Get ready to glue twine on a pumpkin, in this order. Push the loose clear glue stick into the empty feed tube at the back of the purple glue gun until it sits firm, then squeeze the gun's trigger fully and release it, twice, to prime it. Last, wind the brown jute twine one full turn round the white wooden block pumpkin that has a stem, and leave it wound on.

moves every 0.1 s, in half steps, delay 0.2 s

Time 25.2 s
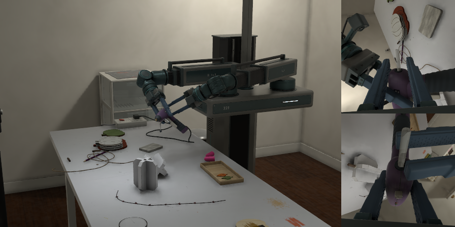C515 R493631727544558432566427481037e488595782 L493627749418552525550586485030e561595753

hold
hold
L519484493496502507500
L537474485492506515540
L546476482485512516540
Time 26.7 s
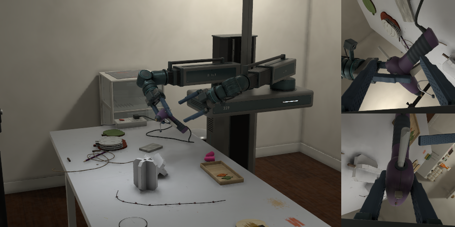C515 R493631727544558432566427481037e488595782 L508627740418551526522571433080e574595745

L512512487468518503500
L508512485469520502500
L502514489469520499500
L495518488469520499500
L487518488470520497500
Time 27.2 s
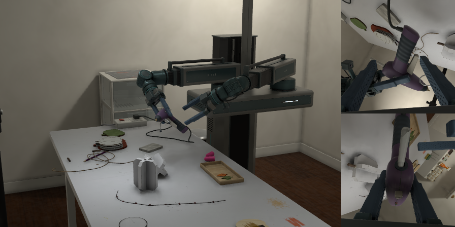C515 R493631727544558432566427480037e488595782 L510631736422557524505545411080e574595742

L471526490471518493500
L461532495474516487500
L460530502482510484500
L468524506492502485500
L481512507
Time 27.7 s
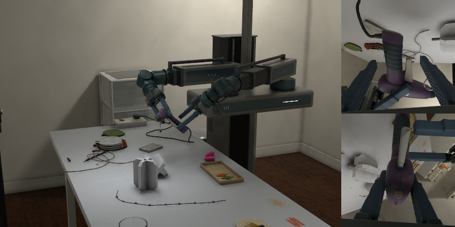C515 R493631727544558432566427480037e488595782 L502638734431569521493522403080e561595741

L495502503500500497500
hold
hold
hold
hold
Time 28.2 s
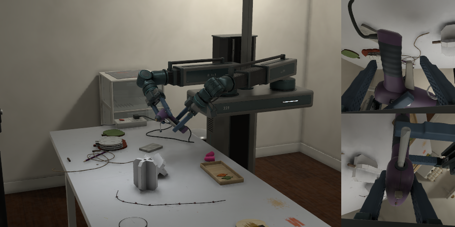C515 R493631727544558432566427481037e488595782 L500640735434572520494522403080e557595742

L501496501499500501460
L501498501499500501460
L501498501500500500460
L501498501
hold
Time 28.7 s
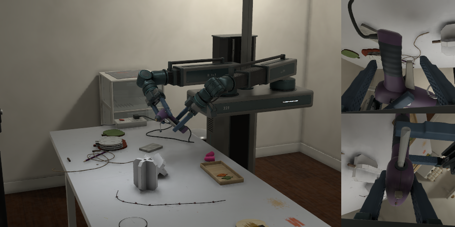C515 R493631727544558432566427481037e488595782 L500640735434572520494521402080e557595742

L501496501500500500460
L501498499500500500460
L501498496500498500490
L501498496500498500490
L501498496500498500490
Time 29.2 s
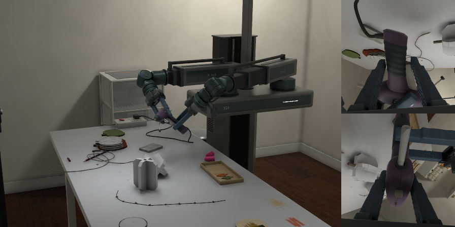C515 R492631726544558431566427480038e488595782 L500640736434572520493521403042e558595742

L501498496500498500490
L501498496500498500490
hold
L501496496500498500490
L501496496500498500490
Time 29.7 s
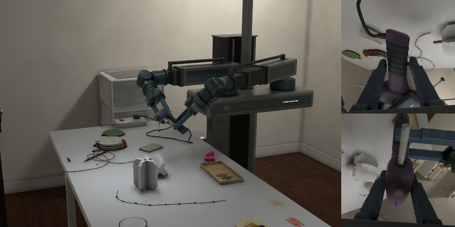C515 R492631727544558431566427480037e488595782 L500640735434572520493521403042e558595742

L500496497500496500490
hold
hold
L500496494500498500500
L500496494500498500526
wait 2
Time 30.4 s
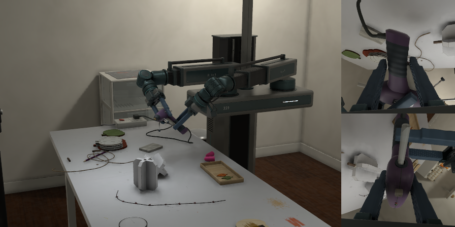C515 R492631727544558431566427481037e488595782 L500640736434572520493521403042e557595742

L500496497
hold
hold
hold
hold
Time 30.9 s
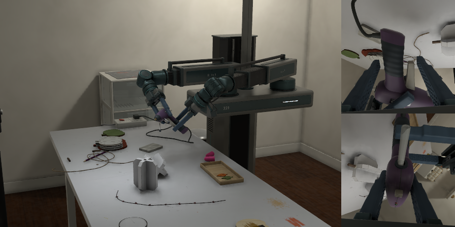C515 R493631727544558432566427481037e488595782 L500640735434572520494521402068e557595742

hold
L501498501500500500460
L501498501500500500460
L501496501500500500460
hold
L501496501500500500460
L503498497500500500490
L501498496500498500490
L501498496500498500490
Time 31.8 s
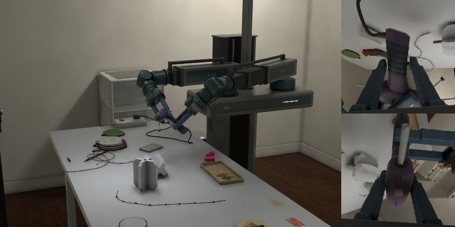C515 R492631727544558431566427480037e488595782 L500640735434572520494521402042e557595742

L501498496500498500490
hold
hold
hold
hold
L501498496500498500538
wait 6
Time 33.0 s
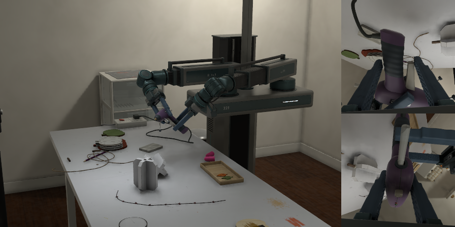C515 R493631727544558432566427481037e488595782 L500640735434572520494521402072e557595742

hold
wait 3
L522480496503500511500
L545464486505500521500
L563474460494496516500
R503500500 L569496433479492505500
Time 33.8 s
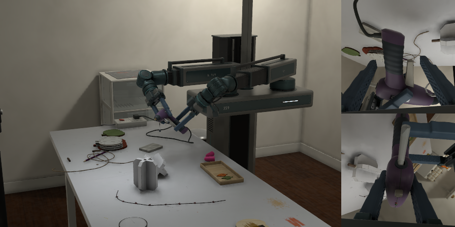C515 R493631727544558432566427481037e488595782 L504637733429567521493523403080e564595740

R511516502510498504500 L570514415469492496500
R520538505525494509500 L570522410465490488500
R526556510535492515500 L573526410462490482500
R526564516542492519500 L574524411461492478500
R524562521544492523500 L577520411460492475500
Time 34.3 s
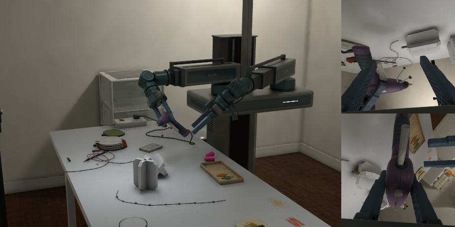C515 R496639728543570443571435472037e492595777 L523641711431573496501496400080e579595735

R516556525543492527500 L580514411460492475500
R510548528541492532500 L582508412460494472500
R503538527539492532500 L582502418460496472500
R494528527537490533500 L586498419462498471500
R489518525533490535500 L588490420460498470500
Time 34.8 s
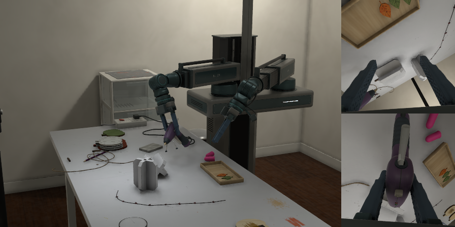C515 R500653733526593475585466459037e502595767 L542644689448579468501463407080e585595732

R488508519526494528500 L588484423461498468500
R493500510514498515500 L585478429463500469500
R497498503505498507500 L571478442470502473500
R497498503502498504500 L550482462478500480500
L527488482487500488500
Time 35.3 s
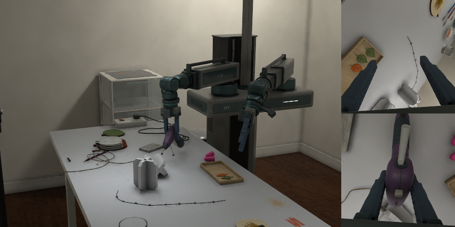C515 R497657737503600498592496460037e512594759 L566641666472574439485434427080e594594728

hold
hold
R501496501 L500496503
L500498503
R501506501e501510499 L500508503e500510500
R501522501e501526499 L501522501e500526500
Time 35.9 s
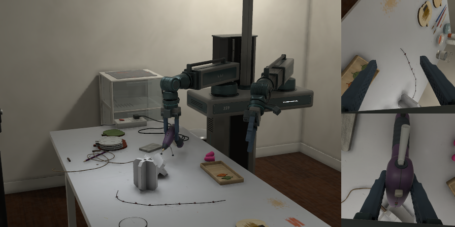C515 R497658737502600499592497461037e512595759 L570640664475572435481430431080e595595728

R501532501e501536499 L501532501e500536500
R501530501e501534499 L501530501e500534500
R501516501e501520499 L500516503e500520500
hold
hold
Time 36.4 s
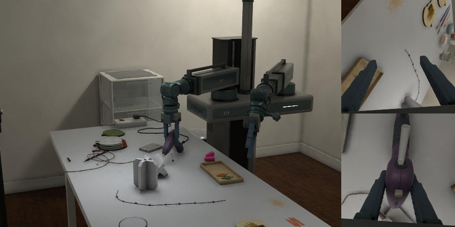C515 R497665737503600499592497461038e512602758 L570647664475572435481430431080e595602728

hold
hold
R500498503500500500525 L501498501
hold
hold
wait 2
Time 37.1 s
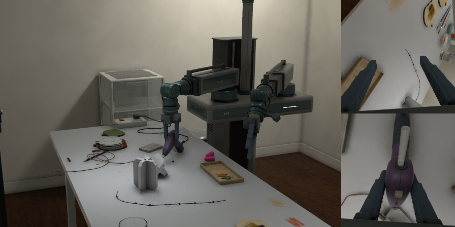C515 R497665738503600499592497461037e512602759 L570647664475572435481430431080e595602728

hold
hold
hold
hold
hold
hold
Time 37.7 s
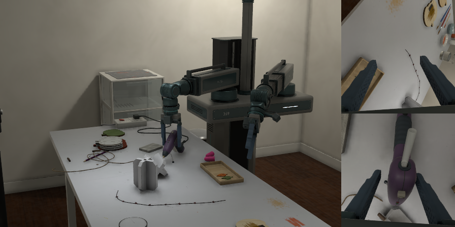C515 R497665738503600499592497461062e512602759 L569647664475572435481430431080e595602728

hold
R501494501 L501494501
R501486501e501488499 L501486501e500488500
R501470501e501474499 L503470503e500474500
R501454501e501462499 L503454503e501462501
R501444501e500456500 L501444501e502456504
R501438501e500456500 L500440503e502456507
R501440501e500456500 L500442503e502456504
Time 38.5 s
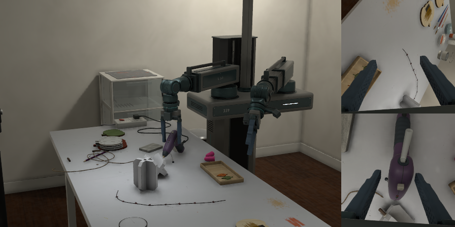C515 R497658737502600499592497461062e512594759 L570640664475571434481430431080e595594728

R501442501e500456500 L501446501e501456501
R501440501e500456500 L501446501e500456500
R501444501e500456500 L501450501e500456500
R500456503e503458500 L501462501e498458493
R500474503e503476500 L501478501e498476493
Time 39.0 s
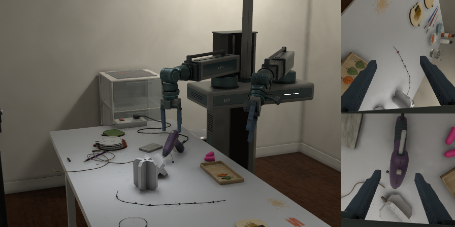C515 R497645737503600499592497461062e512581758 L570627664475570434481429432080e595581729

R501492501
hold
hold
hold
R495496485493488499460
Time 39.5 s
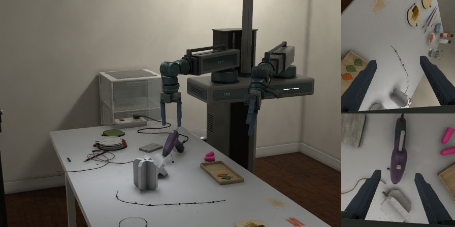C515 R497641737503600499592497461062e512578758 L570624664475572435481430431080e595578728

R485494465486476495500
R476492449477464493500
R468488439471458493500
R462486434467456498500
R458480433465456501500
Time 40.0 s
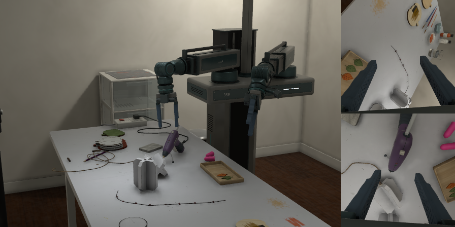C515 R492640727509598485598489485050e504578756 L570623664475572435481430431080e595578728

R454476437463458505500
R450474442464460508500
R458476454471468509500
R469480469478478507500
R484486485488488505500
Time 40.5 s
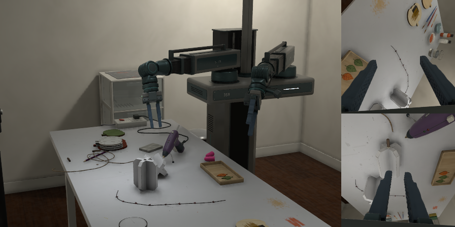C515 R480635710516590460597494525022e489578753 L570623664475572435481430431080e595578728

hold
hold
hold
hold
hold
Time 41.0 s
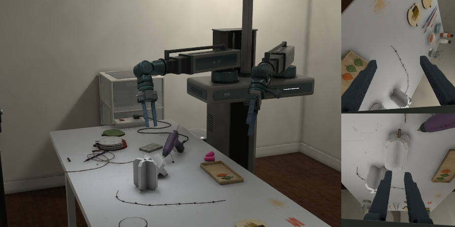C515 R477634708516588456595498531022e487578753 L570623664475572435481430431080e595578728

R501500501 L501500501
R501508501e500512500 L501510501e500512500
R501522501e500526500 L501522501e500526500
R501534501e500536500 L501536501e500536500
R501546501e501542499 L500546503e498542496
R501554501e503544494 L500554503e495544493
R501554501e501544496 L501554501e497544495
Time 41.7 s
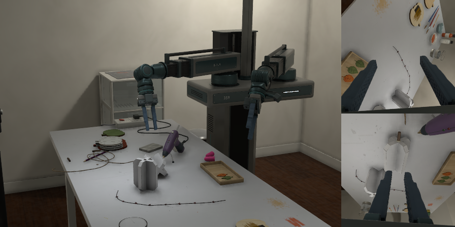C515 R478640708516588456595498531022e487586753 L570630664475572435481431431080e595586728

R500550503e500544500 L501548501e500544497
R500548503e500544500 L501548501e500544500
R501548501e500544500 L501546501e500544500
R501548501e500544500 L501546501e499544499
R501548501e500544500 L501548501e499544499
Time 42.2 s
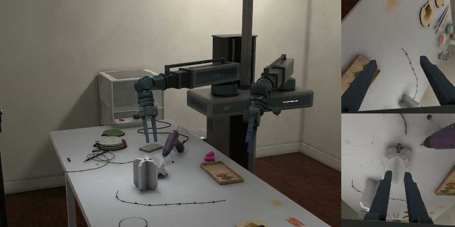C515 R477653708516589458595498531022e487598753 L570643664476573436481432429080e595598727

R501548501e500544500 L501548501e499544499
R501550501e501544499 L500548503e499544499
R501548501e500544500 L500546503e500544500
R500544503e500544503 L501544501e500544500
R500536503e498544509 L501534501e503544505
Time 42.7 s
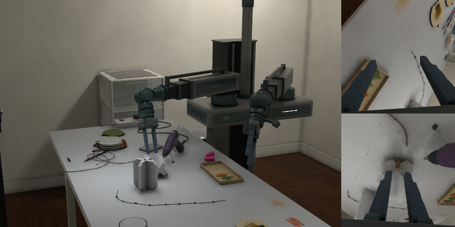C515 R478666708516589458595498531022e487611752 L570655664476573436481432430080e595611728

R501522501e499528504 L501520501e502528504
hold
hold
hold
hold
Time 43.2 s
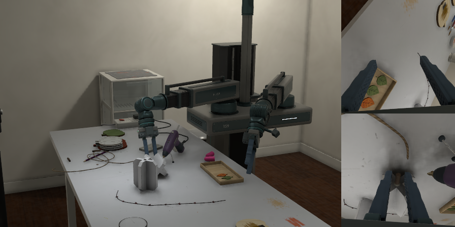C515 R478673708516588456595498531022e487617753 L570662664475572435481430431080e595617728

R500496503500500500478
hold
hold
hold
hold
hold
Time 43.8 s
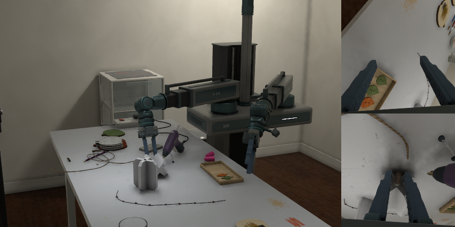C515 R477673708516588456595497531018e487617753 L570662664475572435481430431080e595617728

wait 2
R501494501
R501488501e501492501 L501488501e500492500
R501474501e501478501 L501474501e500478500
R501458501e501464501 L500460503e500464500
R501446501497500500500e499458504 L500450503e500458503
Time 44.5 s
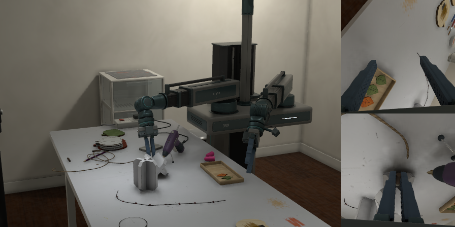C515 R478671708516589457595497531008e487615753 L570660664475572435481430431080e595615728

R501438501e498454509 L501440501e502454507
R501436501e498456509 L501438501e502456507
R501442501e497456503 L501446501e500456503
R501444501e499456501 L501446501e500456500
R501442501e499456501 L501446501e501456501
